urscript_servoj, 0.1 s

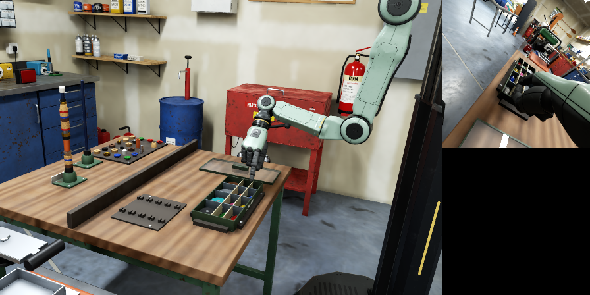R joints 17 3 98 41 -100 -85, 481 16 60, 2 5 -100, 25 97 5, 0, tips 42 93 113, 36 132 146, 7 48 77, -14 45 71. Torso joints 703. Base. Camera 396 1270 562, 16 -93 -32, -98 -19 5
servoj([0.3002, 0.0555, 1.7129, 0.7103, -1.7451, -1.4796])
rq_move(255)
set_thumb([0.042, 0.093, 0.113])
set_index([0.036, 0.132, 0.146])
set_middle([0.007, 0.048, 0.077])
set_ring([-0.014, 0.045, 0.071])
set_torso([0.703])
set_base([0.000, 0.000, 0.0000])

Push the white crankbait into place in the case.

servoj([0.3050, 0.0361, 1.6797, 0.7067, -1.7272, -1.5239])
set_index([0.037, 0.131, 0.145])
set_base([0.000, 0.000, 0.0001])
